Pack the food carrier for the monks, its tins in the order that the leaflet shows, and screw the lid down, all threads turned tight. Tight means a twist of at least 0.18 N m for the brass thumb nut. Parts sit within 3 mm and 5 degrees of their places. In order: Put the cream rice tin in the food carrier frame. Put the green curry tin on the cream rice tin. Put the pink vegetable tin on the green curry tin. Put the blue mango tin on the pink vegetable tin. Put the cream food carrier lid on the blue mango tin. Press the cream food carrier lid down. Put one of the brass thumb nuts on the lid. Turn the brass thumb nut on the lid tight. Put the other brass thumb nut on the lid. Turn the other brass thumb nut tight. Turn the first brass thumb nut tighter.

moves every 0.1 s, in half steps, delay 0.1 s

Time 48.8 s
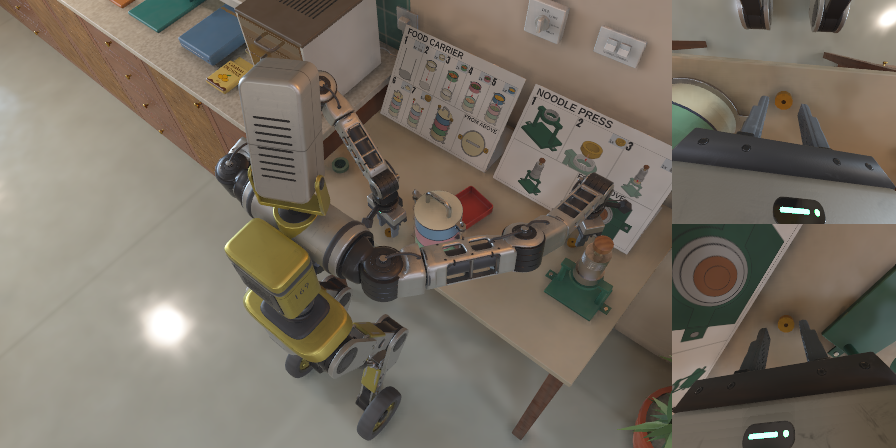C556 R618826438502600500512500401042e563754393 L494830457500600500440500580042e457738507

L498516500
hold
L500500500
L500500500500500500460
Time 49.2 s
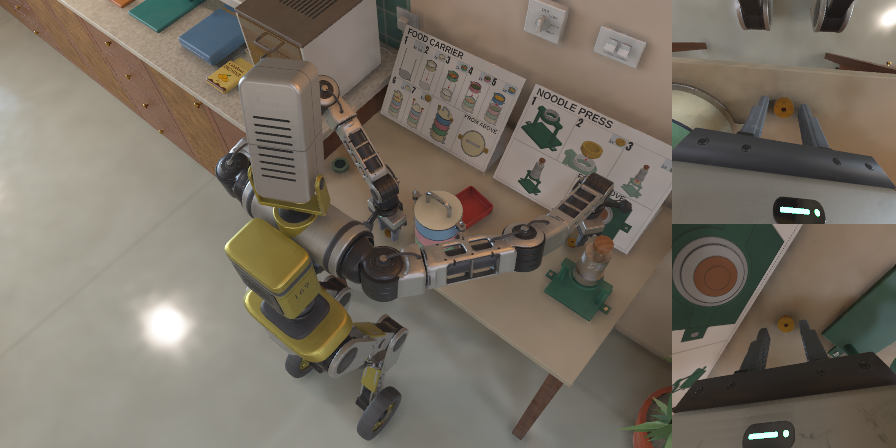C556 R618826439502600500512500401042e563754393 L494834458500600500440500580042e458740507

L500500500500500500460
L500500500500500500470
hold
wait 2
L500470498
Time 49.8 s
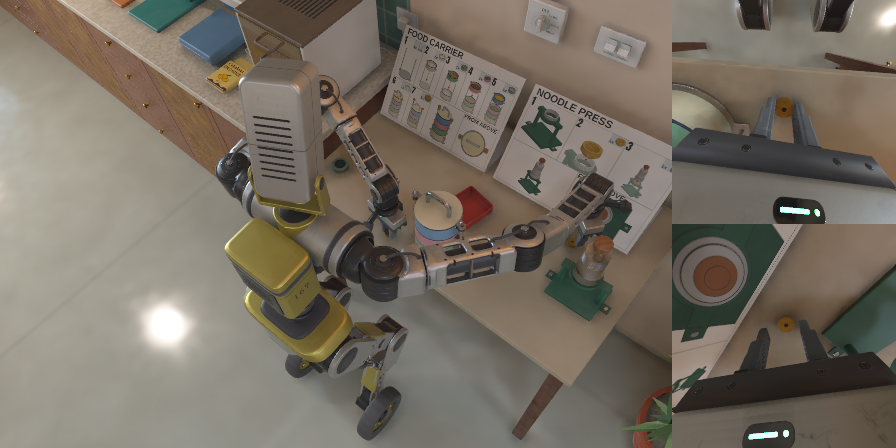C556 R618826439502600500512500401042e563754393 L494834458500600500440500580024e458740507

L500438498
L500406500e481440505
L500386502e473428506
L502376500500496500500e469428503
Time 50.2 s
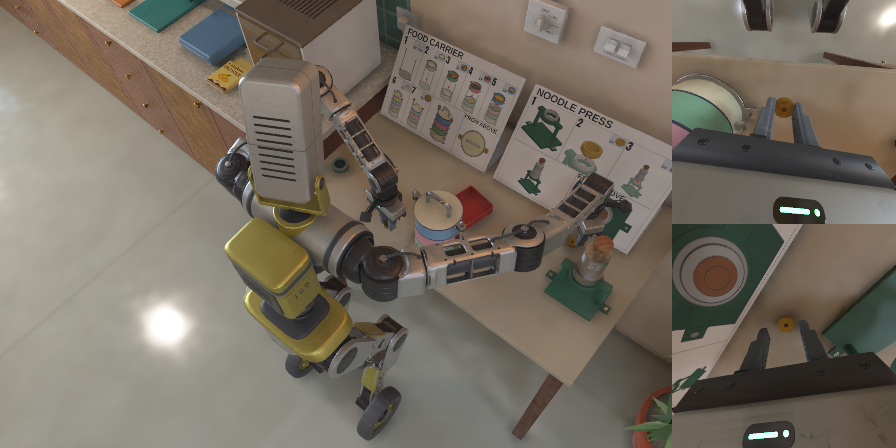C556 R618826439502600500512500401042e563754393 L494819457501600500440501580024e455733508

L504376499500490502500e470434499
L514378498500474502500e475438492
L525384498500456500500e482442483
L533404495500440500500e494450475
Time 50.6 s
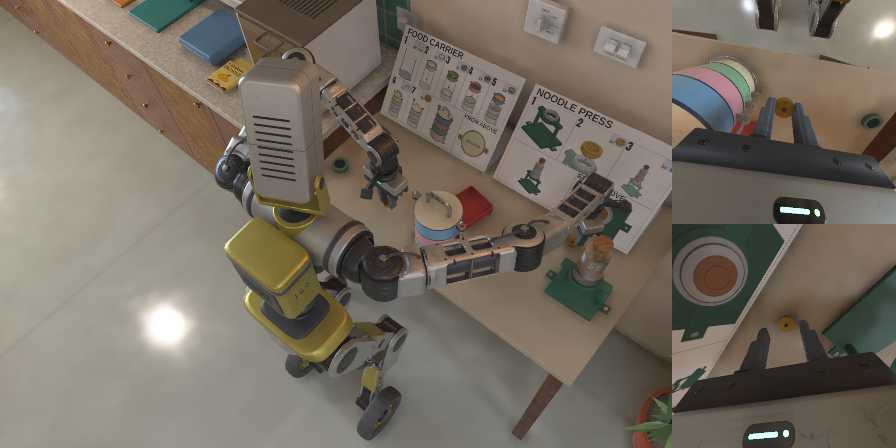C556 R618826439502600500512500401042e563754393 L496792457501600500430501571024e449718508

L535428493500434500500e503460470
L531454495500442500500e508472475
L525472498500452500500e507480479
L525478498500452500500
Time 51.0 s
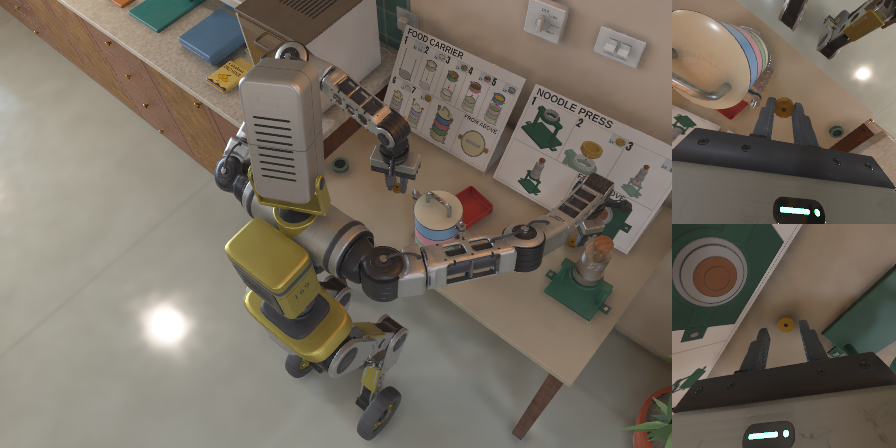C556 R618826438502600500512500401042e563754393 L502778456500600500406500534024e448709503

L531478497500444500500
L539476496500432500500
L541478494500424500500
L531492495500440500500e514486472
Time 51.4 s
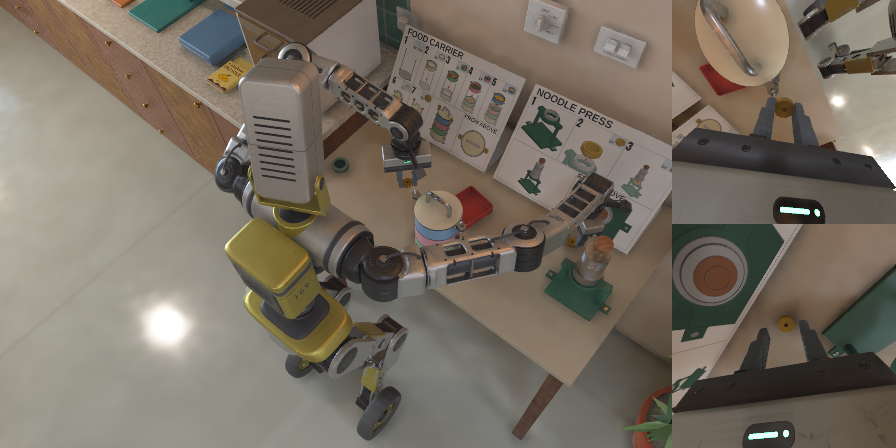C556 R618826439502600500512500401042e563754393 L509773456500600500401500489024e451706498

L518510499500464498500e509492481
L508512501500484498500
L502504500
hold
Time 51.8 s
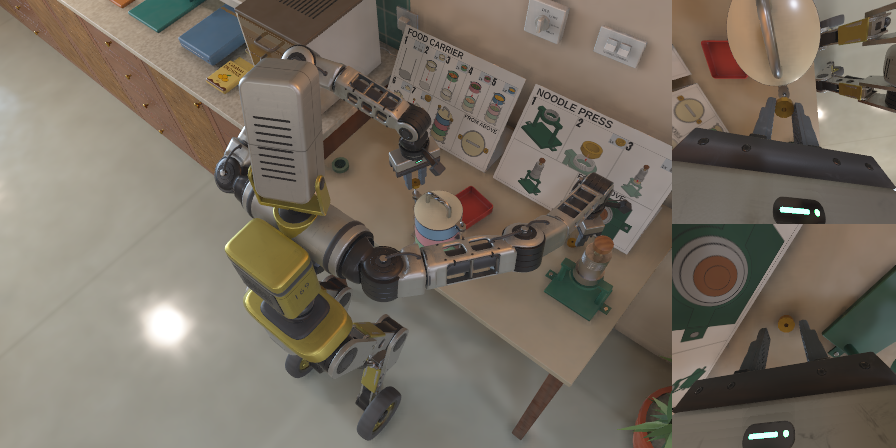C556 R618826439502600500512500401042e563754393 L513774455500600500406500466024e453704493

hold
L500506500500488500500
L500512500500474500500
L498514500500472500500
L498512500500476500500
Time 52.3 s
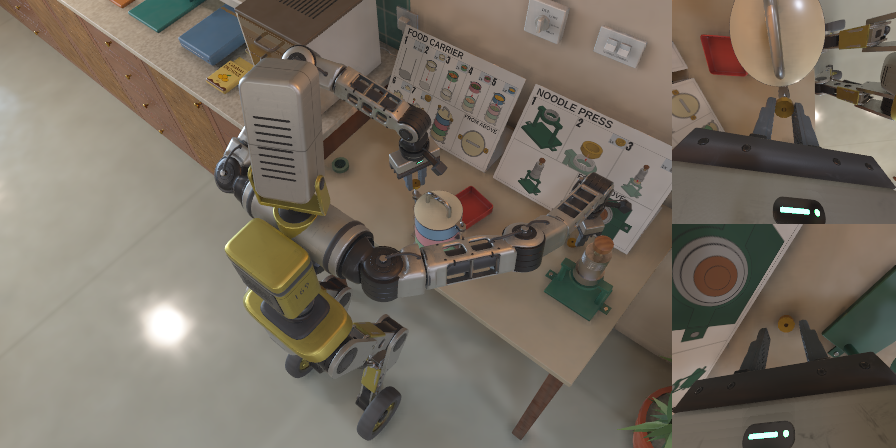C556 R618826439502600500512500401042e563754393 L513775455500600500410500457024e454704493

L500512500500486500500
L500512500
L500512500
L500512500
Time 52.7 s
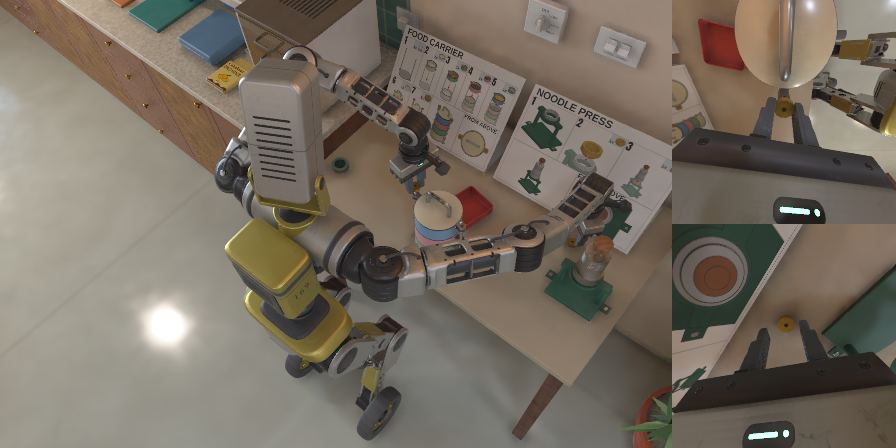C556 R618826439502600500512500401042e563754393 L513778455500600500415500447024e454704493

L500516500
L500516500
L500510500
hold
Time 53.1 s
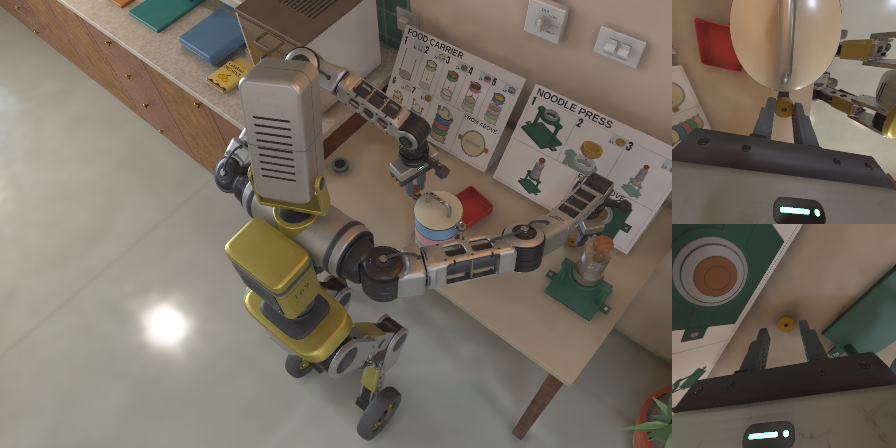C556 R618826439502600500512500401042e563754393 L513781455500600500415500447024e455705493

L500502498500500500500
hold
L500502498500508500500
L500502498500546500500
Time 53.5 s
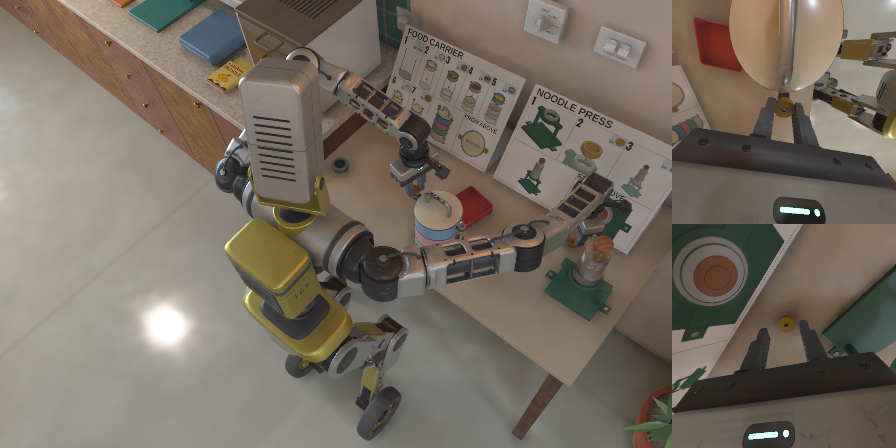C556 R618826439502600500512500401042e563754393 L513782455500600500415500448024e455705493

L500502498500590500500e505522517
L500502498498612500500
L500502498498616500500
R500500500 L500502498500616500500e505530517
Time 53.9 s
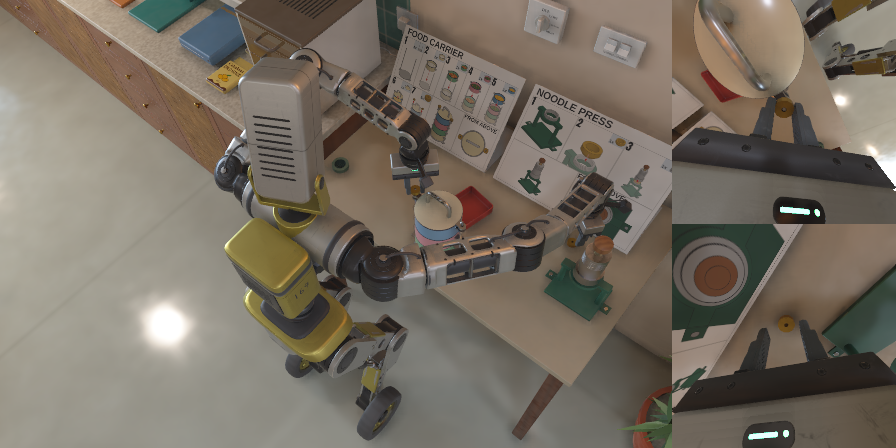C556 R618826439502600500512500401042e563753393 L513782455500600500400500509024e456709496

L500502498500616500500
L500502498500616500500e504526513
L498502498500616502500
L498502498500616502500
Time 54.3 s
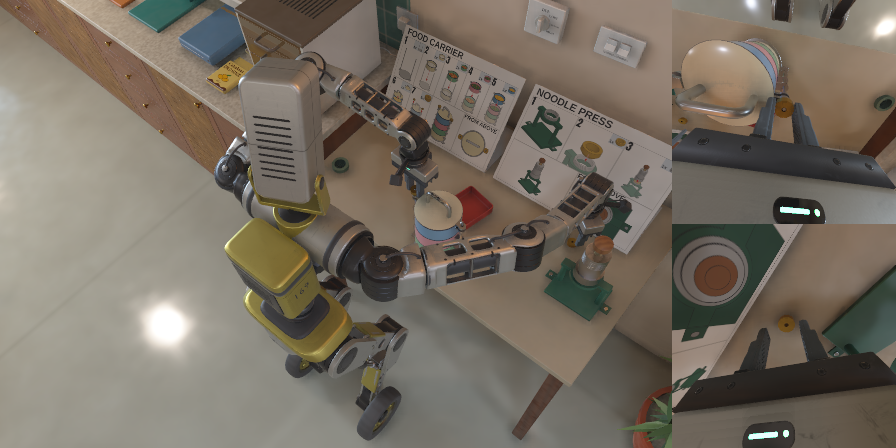C556 R618826439502600500512500401042e563754393 L513782455501600500441500581024e457715499

L498502500500616500500e504526511
L498502500500616500500
L498502500500616500500
L498502500500616500500e505520505
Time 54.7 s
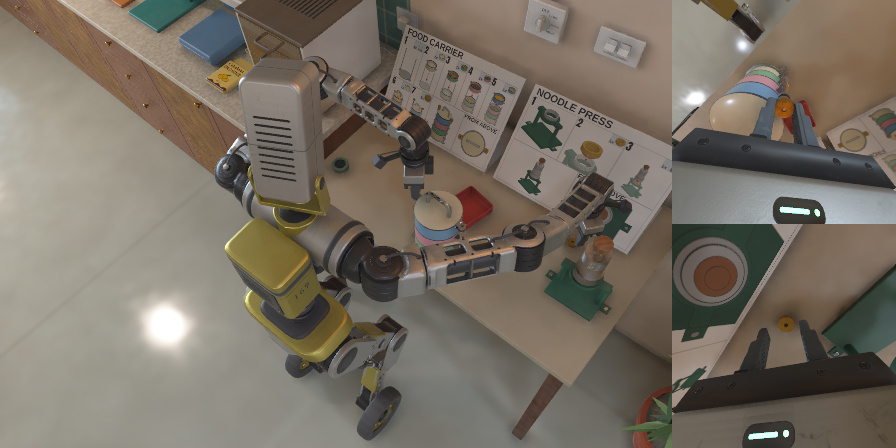C556 R618826439502600500512500401042e563754393 L513782455501600500522500598024e458721502

L498502500500616500500
L498502500500616500500
L500502500500614500500e504518503
L500502500502614500500
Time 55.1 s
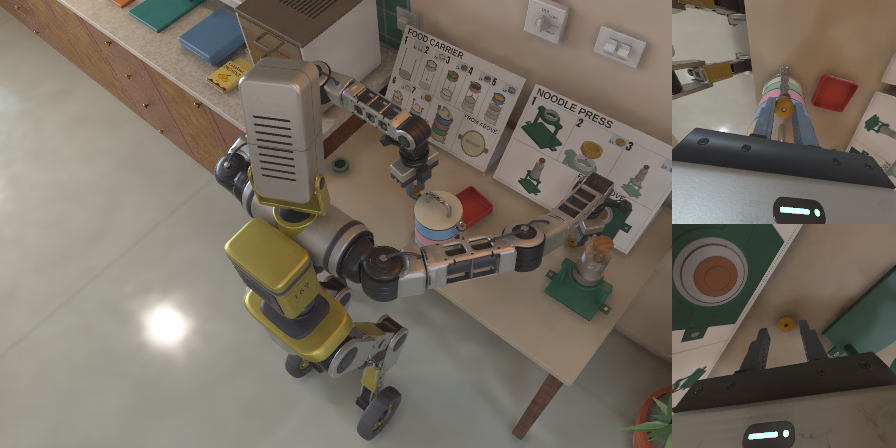C556 R618826439502600500512500401042e563753393 L513782455500600500588500547024e459726503

L500502500502614500500
L500502500500614500500e504518503
L500502500500616500500
L500502500500616500500
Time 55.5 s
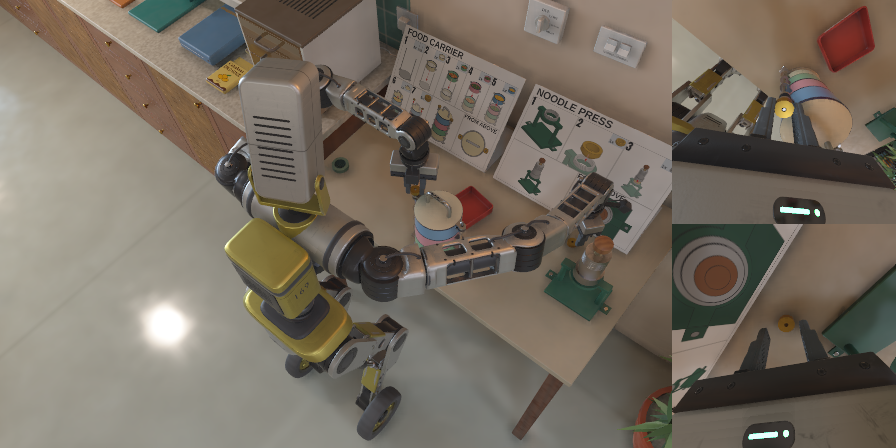C556 R618826439502600500512500401042e563754393 L513782455500600500597500476024e459729503

L500502500500614500500e502514502
L500502500500614500500
L500502500500614500500
L500502500500614500500e502510500
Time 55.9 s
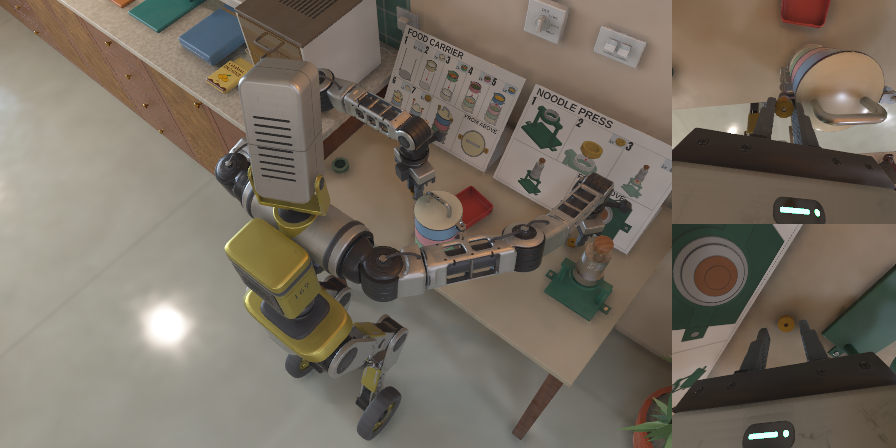C556 R618826439502600500512500401042e563754393 L513782455500600500536500407024e460733504

L500502500500608500500
L500502500500568500500
L500502500500524500500
hold
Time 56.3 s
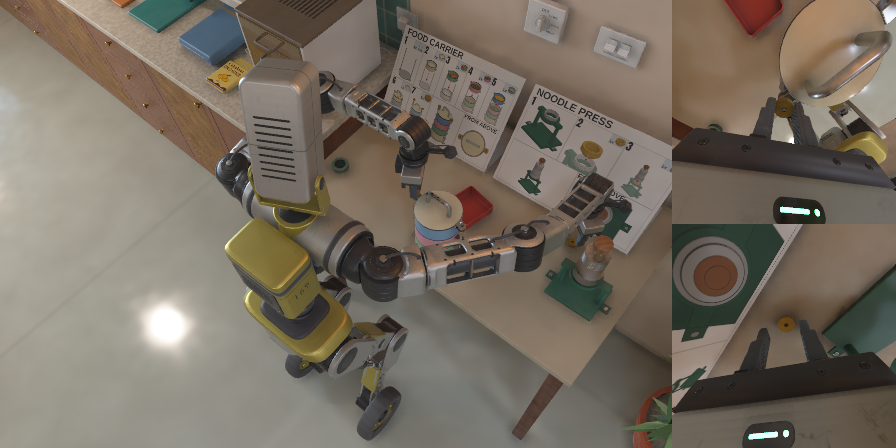C556 R618826439502600500512500401042e563754393 L513782455500600500475500403024e460735504

L500502498500500500500
L500502498500500500510
L500502500500500500506
L500502500
L500500500500498500500
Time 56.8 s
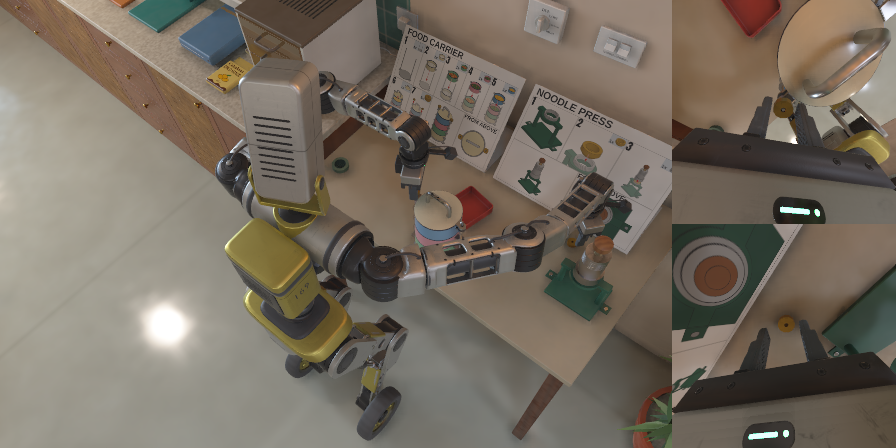C556 R618826439502600500512500401042e563754393 L513782455500600500474500403030e460735504

L500500500500490500500
L500500500500450500500
L500500500500406500500e498488500
L500500500500384500500
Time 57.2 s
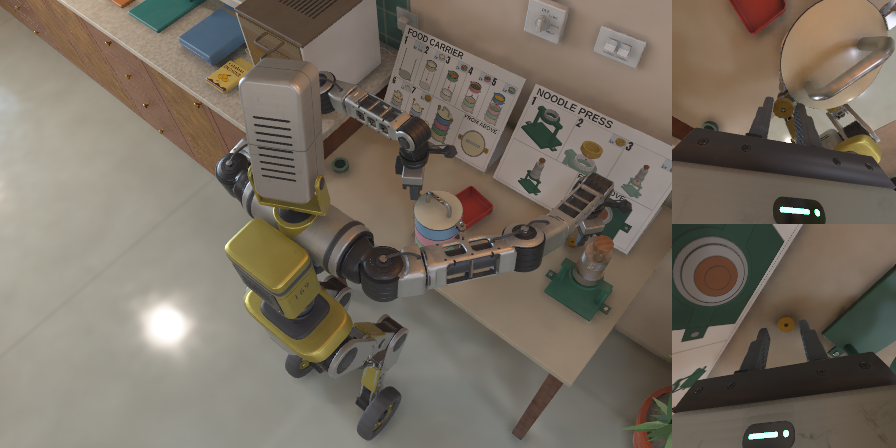C556 R618826439502600500512500401042e563754393 L513782455500600500490500401030e460735504

L500500500500380500500e496482499
L500500502500378500500
L502498500500378500500
L500500500500378500500e498484498
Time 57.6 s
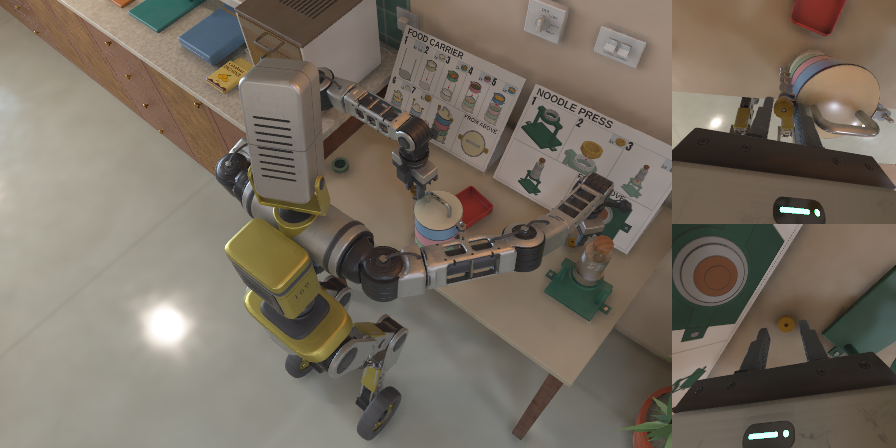C556 R618826439502600500512500401042e563754393 L513782455500600500570500428030e460732504

L500500500500380500500
L500500500500380500500
L500500500500380500500e497480495
L500500500500378500500
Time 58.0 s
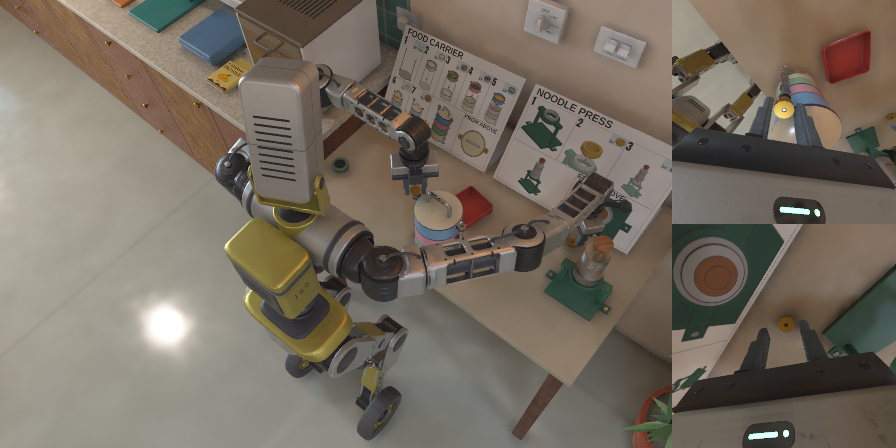C556 R618826439502600500512500401042e563753393 L513782455500600500600500499030e459729503

L500500500500378500500
L500500500498380500500e497478495
L500500500500380500500
L500500500500380500500
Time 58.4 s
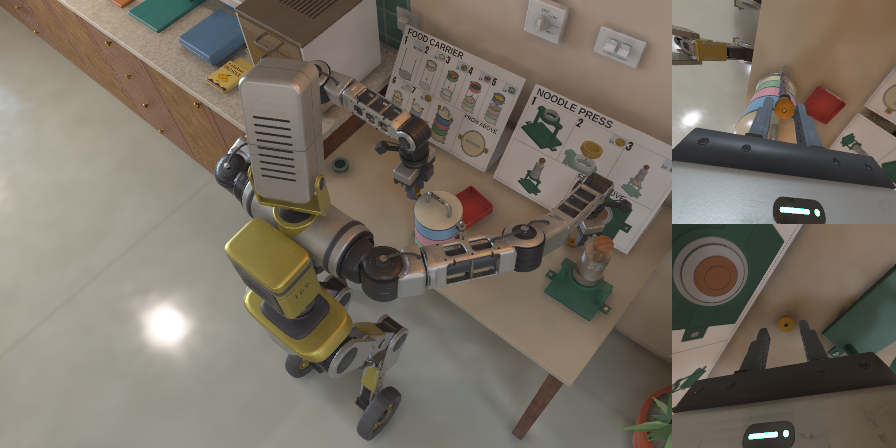C556 R618826439502600500512500401042e563754393 L513782455500600500563500578030e458724502

L500500500500380500500e495476491
L500500500498378500500
L500498500500378500500e494470489
L500498500500380500500
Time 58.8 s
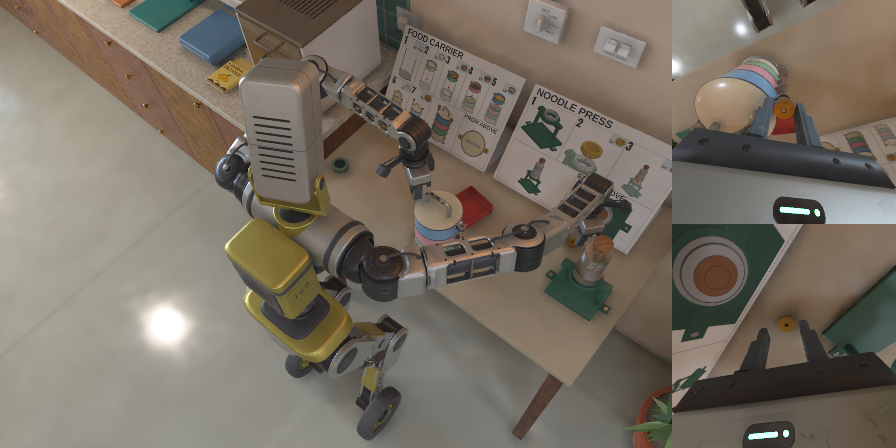C556 R618826439502600500512500401042e563754393 L513782455500600500468500595030e457719501

L500500500500380500500
L500502500500380500500e494470485
L500500500500388500470
L500498500500428500500
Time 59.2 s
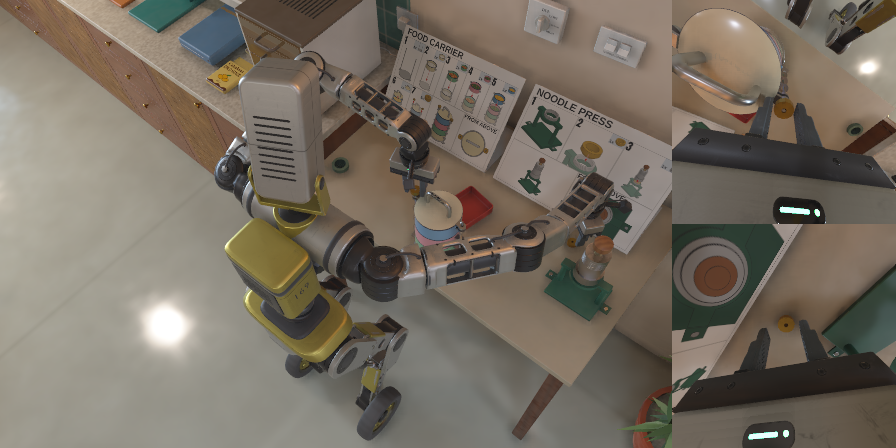C556 R618826439502600500512500401042e563754393 L513782455500600500406500535030e457713498

L500500500
L500500500498496500500
L500500500500508500500
L500500500500550500500
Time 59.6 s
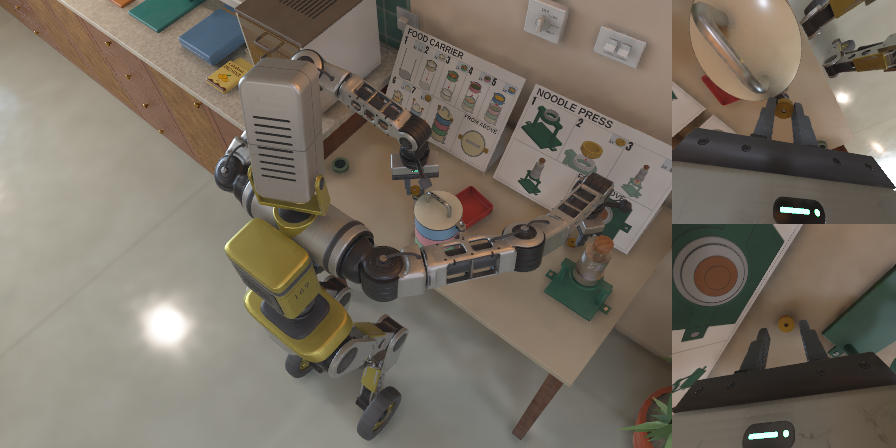C556 R618826439502600500512500401042e563754393 L513782455500600500400500503023e456711497

L500500500500596500500e502522514
L500500500500616500500
L500500500498620500500e504526515
L500500500498620500500
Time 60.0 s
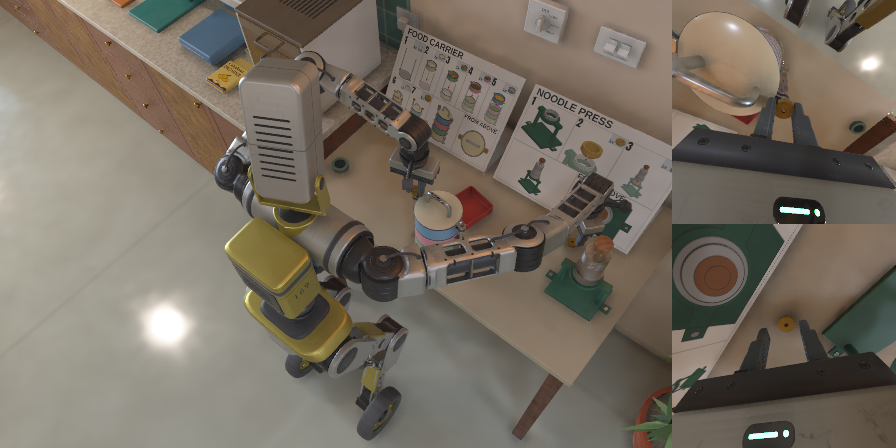C556 R618826439502600500512500401042e563754393 L513782455500600500418500557023e457715499

L500500500500620500500
L500500500500622500500e505526509
L500500500500622500500
L500500500500620500500
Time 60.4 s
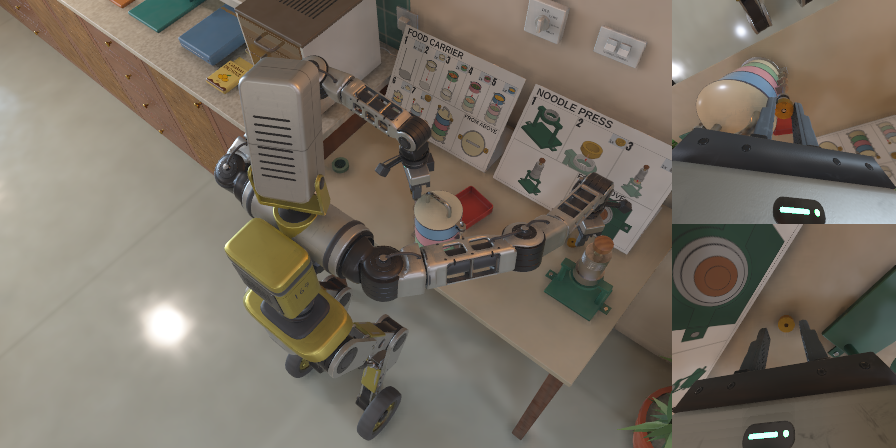C556 R618826439502600500512500401042e563754393 L513782455500600500494500600023e458721501

L500500500500620500500e503518505
L500500498500622500500
L500500498500622500500
L500500498500622500500e506522503
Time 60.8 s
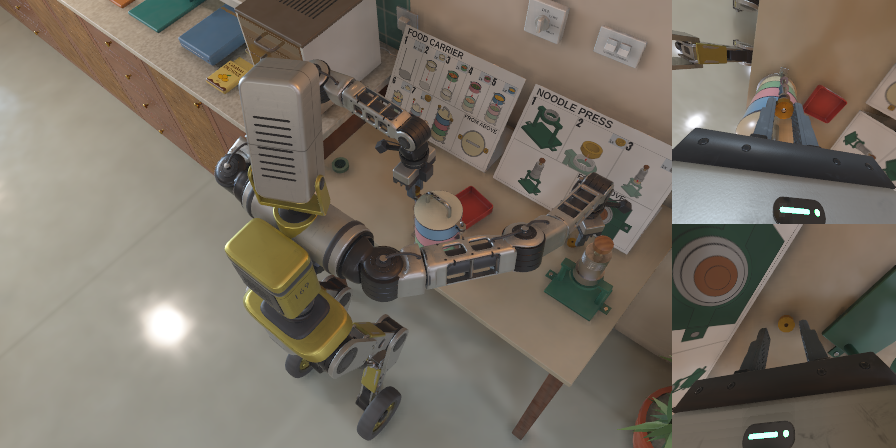C556 R618826439502600500512500401042e563754393 L513782455500600500574500567023e458725503

L500500498500620500500
L500500498500620500500e504514501
L500500498500622500500
L500500498500622500500
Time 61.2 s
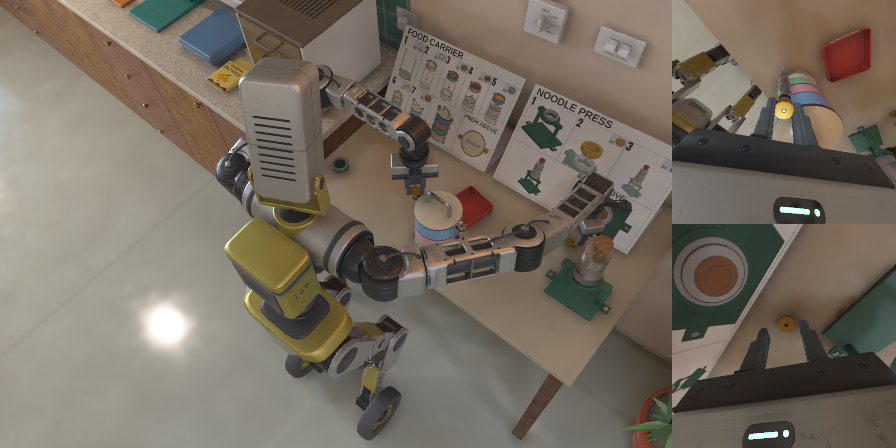C556 R618826439502600500512500401042e563754393 L513782455500600500599500484023e459730504

L500500498500622500500e502514502
L500500498500620500500
L500500498500620500500
L500500500500622500500e502510500
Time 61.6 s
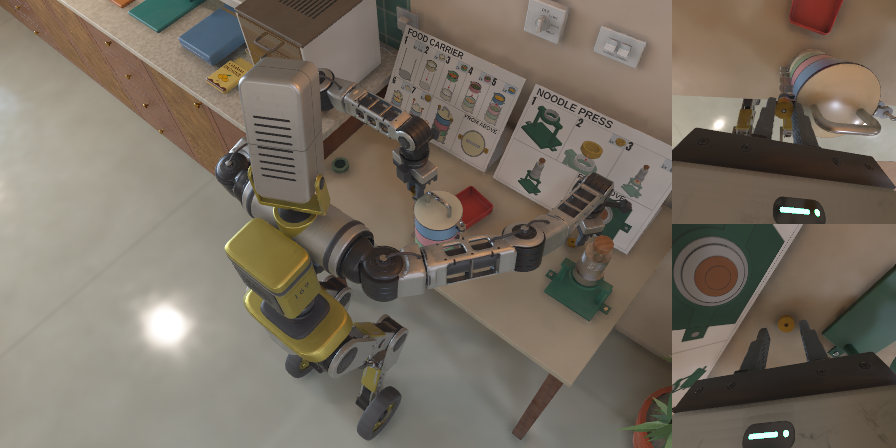C556 R618826439502600500512500401042e563754393 L513782455500600500558500419023e460733504

L498500500500614500500
L498500500500570500500
L500500500500526500500
hold
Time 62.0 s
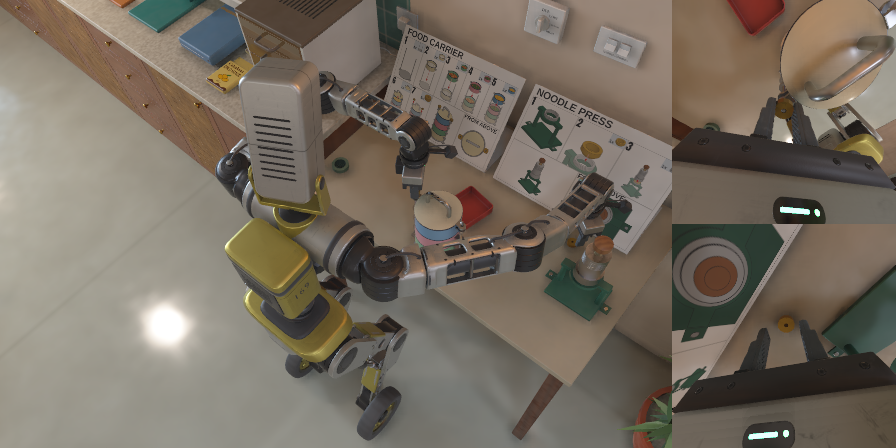C556 R618826439502600500512500401042e563754393 L513782455500600500477500403023e460735504

hold
L500500500500500500510
L500500500500500500507
hold
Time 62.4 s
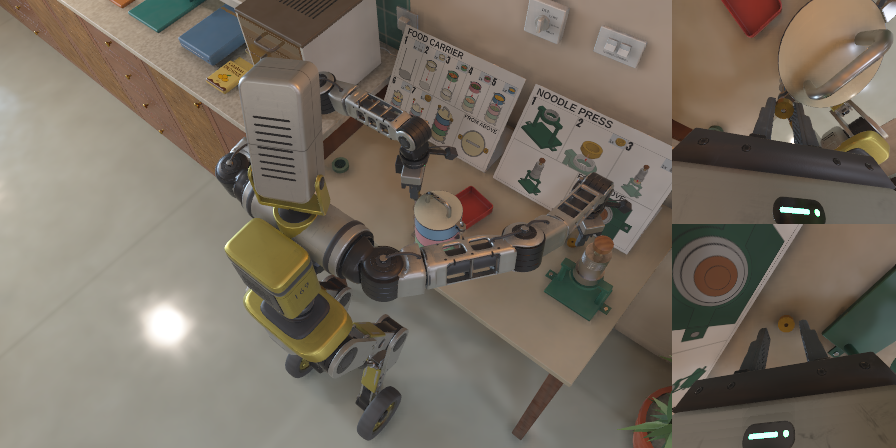C556 R618826439502600500512500401042e563754393 L513782455500600500475500403033e460735504

hold
L500500500500490500500
L500500500500450500500
L500500500500406500500e498488500
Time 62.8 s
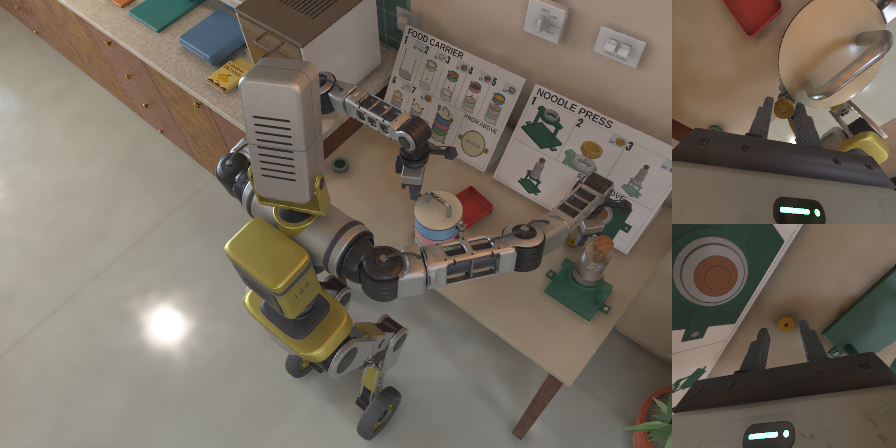C556 R618826439502600500512500401042e563754393 L513782455500600500477500403030e460735504

L500500500500384500500
L500500500500380500500
L498500500500378500500e496482499
L500500500500378500500
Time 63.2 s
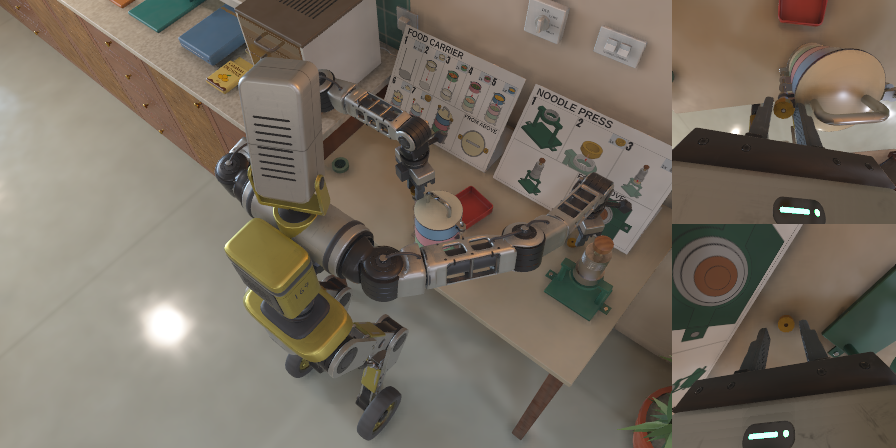C556 R618826439502600500512500401042e563753393 L513782455500600500552500415030e460733504

L500498500500380500500
L500500500500380502500e496482497
L500500500500380502500
L500500500500378500500
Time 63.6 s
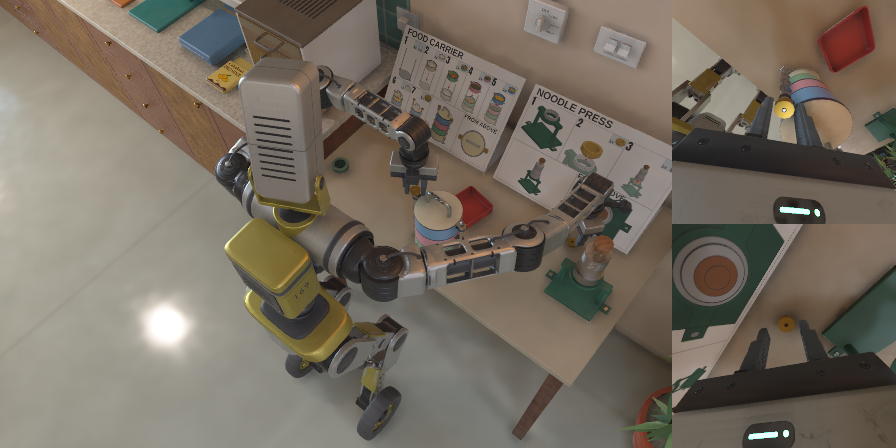C556 R618826439502600500512500401042e563754393 L513782455500600500599500488030e459730504

L500500500500378500500e496480497
L500500500500380500500
L500500500500380500500
L500500500500380500500e497480493
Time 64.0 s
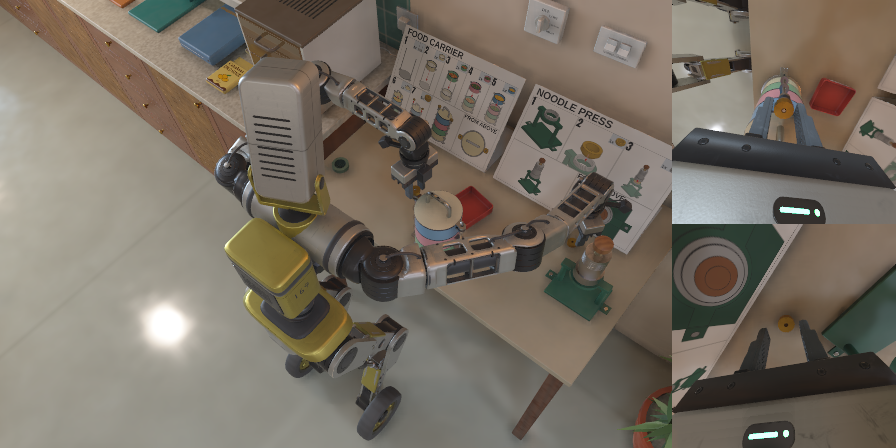C556 R618826439502600500512500401042e563753393 L513782455500600500572500570030e459725503

L500500500500378500500
L500498500500378500500e495474491
L500500500500380500500
L500500500500380500500e496472489
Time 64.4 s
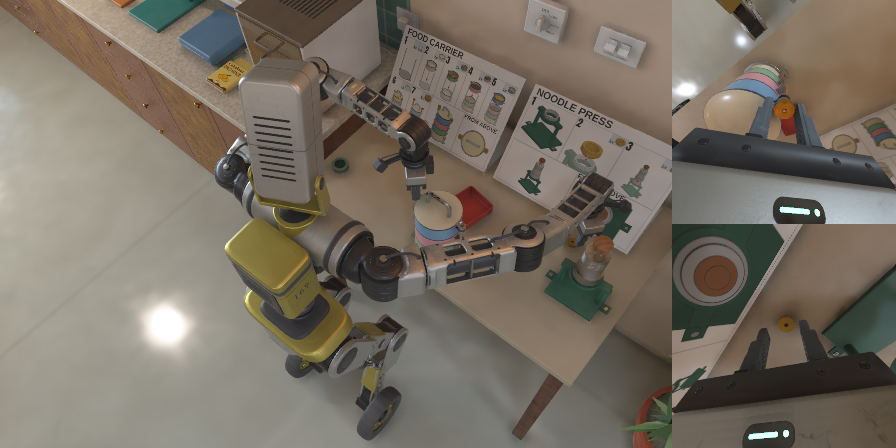C556 R618826439502600500512500401042e563754393 L513782455500600500490500599030e458721501

L500500500500380500500
L500500500500380500500
L500500500498378500500e494470487
L500500500498386500470
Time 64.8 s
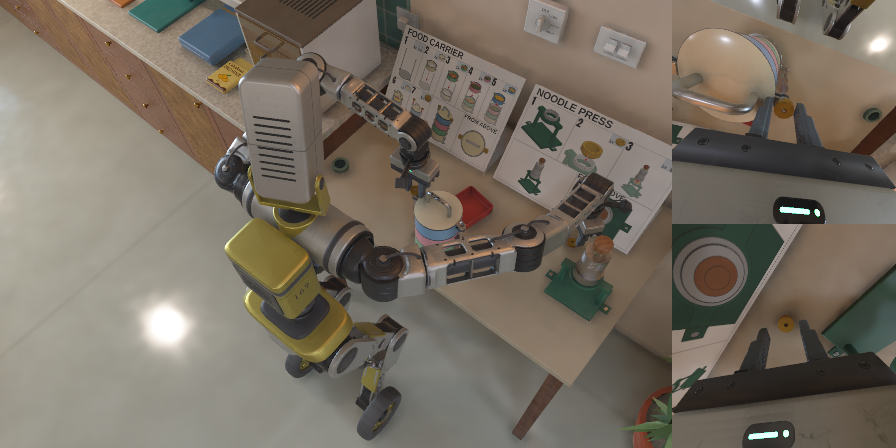C556 R618826439502600500512500401042e563754393 L513782455500600501416500555030e457715499

L500500500500430500500
L500500500500474500500
hold
L500500500500508500500
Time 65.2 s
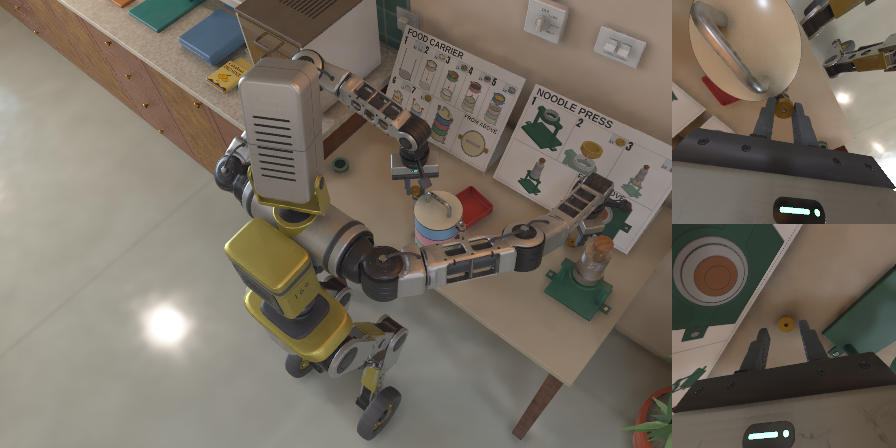C556 R618826439502600500512500401042e563754393 L513782455500600500400500503024e456711497

L500500500500552500500
L500500500500596500500e504522511
L500500500500616500500
L500500500500620500500
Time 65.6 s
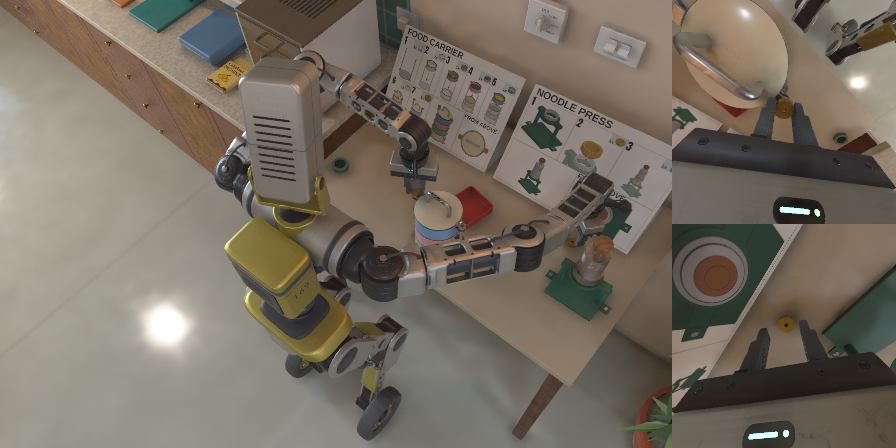C556 R618826439502600500512500401042e563754393 L513782455500600500408500538023e457714498

L500500500500620500500e504526511
L500500500500620500500
L500500500500622500500
L500500500500622500500e503522509
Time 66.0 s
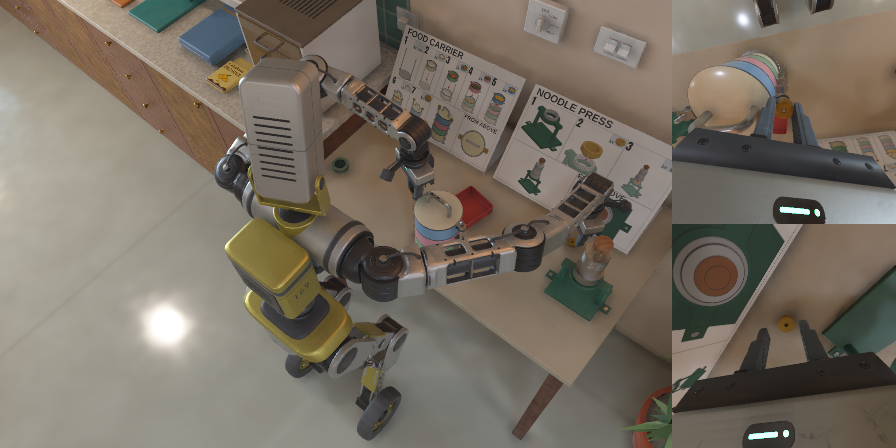C556 R618826439502600500512500401042e563754393 L513782455500600500471500596023e458720501

L500500500500620500500
L500500500500620500500
L500500500500622500500e503518505
L500500498500622500500
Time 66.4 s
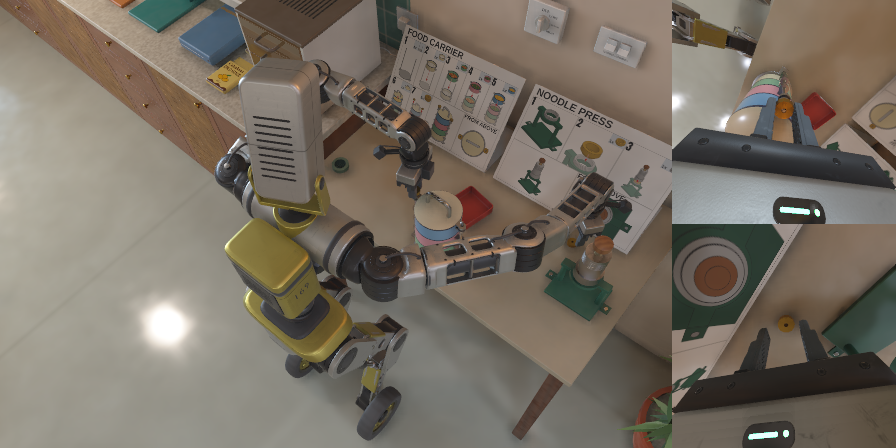C556 R618826439502600500512500401042e563754393 L513782455500600500557500582023e459725503

L500500498500620500500
L500500498500620500500e504514501
L500500498500622500500
L500500498500622500500
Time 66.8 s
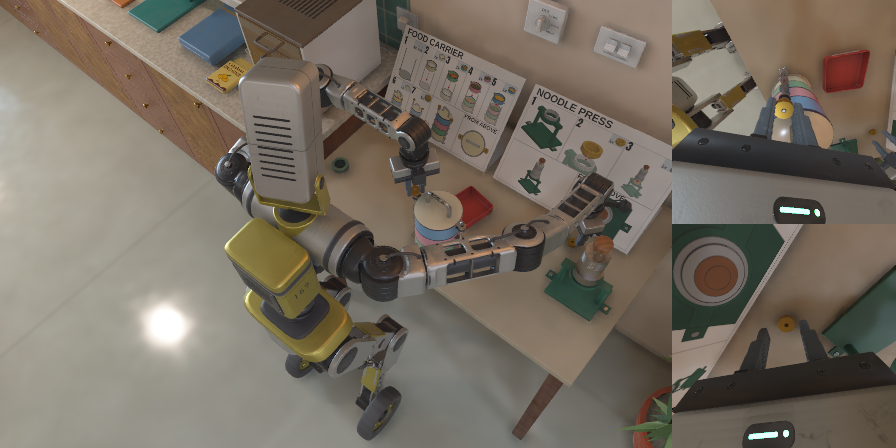C556 R618826439502600500512500401042e563754393 L513782455500600500598500518023e459729503

L500500498500622500500e502514502
L500500498500620500500
L500500500500620500500
L500500500500622500500e502516502
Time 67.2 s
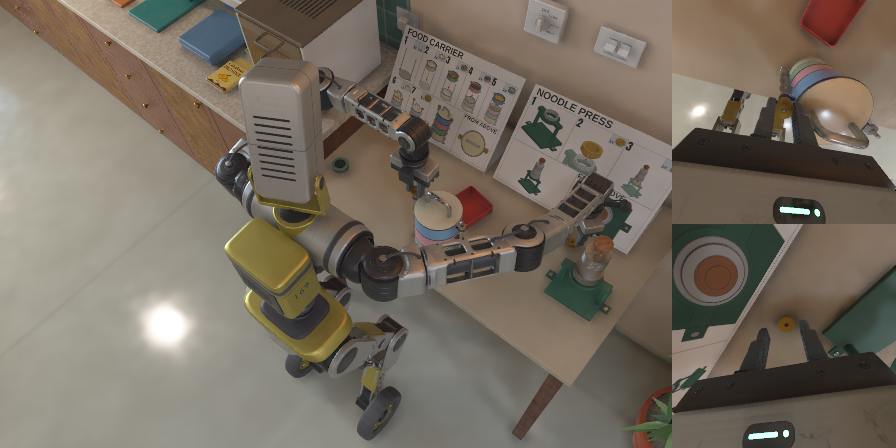C556 R618826439502600500512500401042e563754393 L513782455500600500567500426023e460732504

L500500500500622500500
L500500500500612500500e500508502
L500500500500570500500
L500500500500526500500
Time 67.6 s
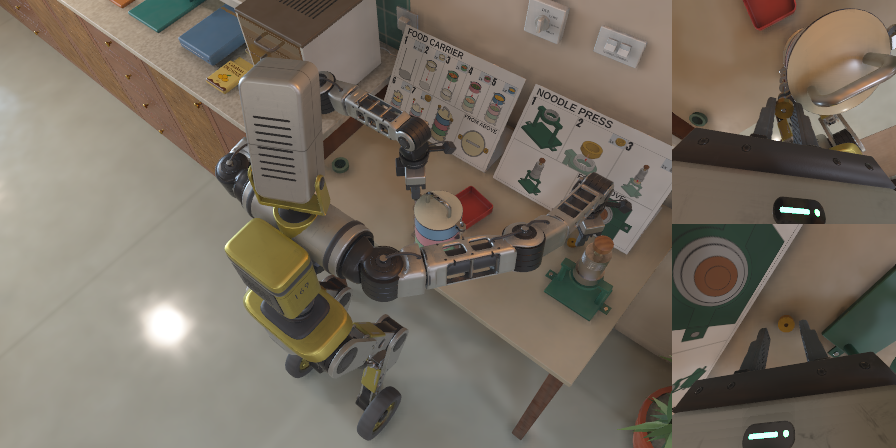C556 R618826439502600500512500401042e563754393 L513782455500600500486500401023e460735504

hold
hold
L500500500500500500510
L500500500500500500507
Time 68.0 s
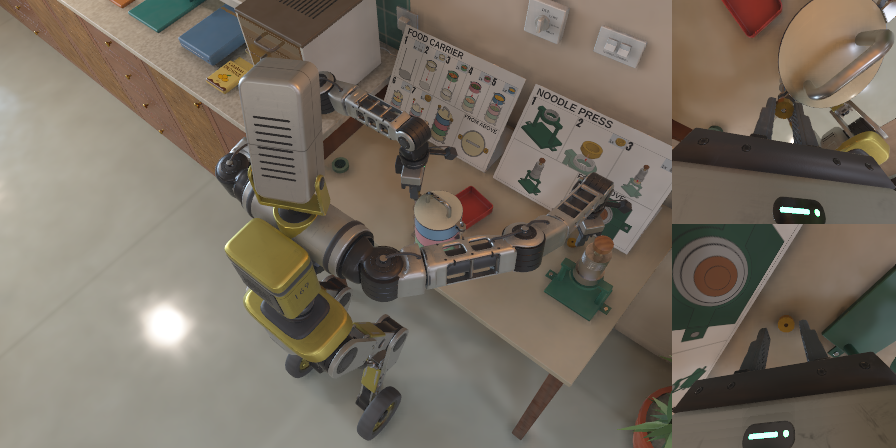C556 R618826439502600500512500401042e563754393 L513782455500600500475500403023e460735504

hold
hold
L500500500500492500500
L500500500500450500500
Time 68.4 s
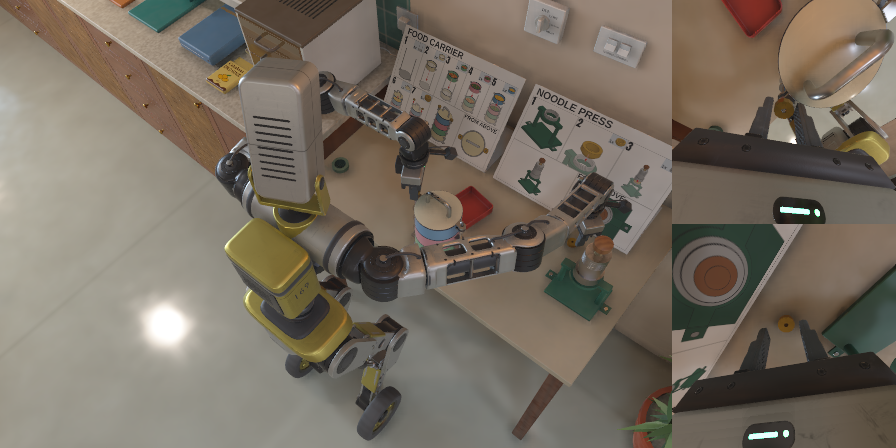C556 R618826439502600500512500401042e563754393 L513782455500600500475500403030e460735504

L500500500500406500500
L500500500500384500500e498488500
L500500500500380500500
L498500500500378502500e496482499
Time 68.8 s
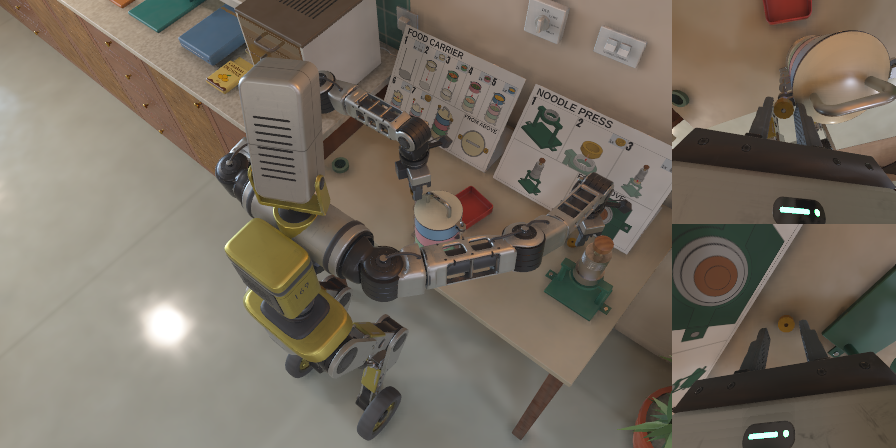C556 R618826439502600500512500401042e563754393 L513783455500600500532500405030e460734504

L498500500500378502500
L500500500500380500500
L500500500500380500500e496480497
L500500500500378500500
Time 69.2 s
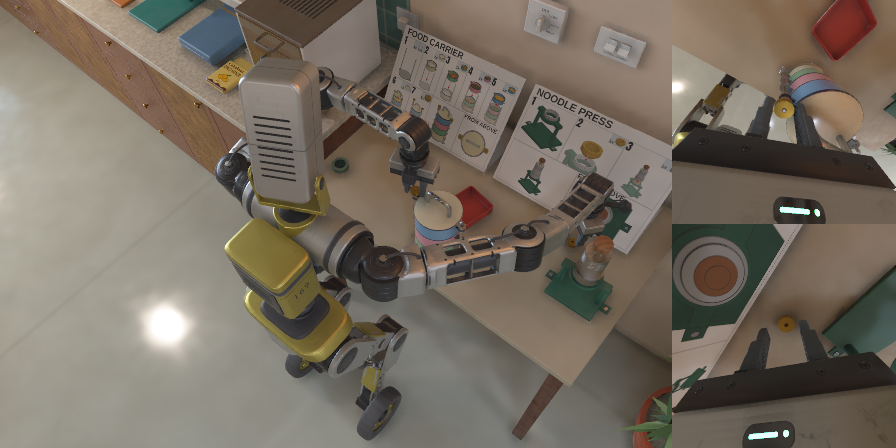C556 R618826439502600500512500401042e563754393 L513783455500600500594500466030e460731504

L500500500500378500500
L500500500500380500500
L500500500500380500500e497478495
L500500500500380500500
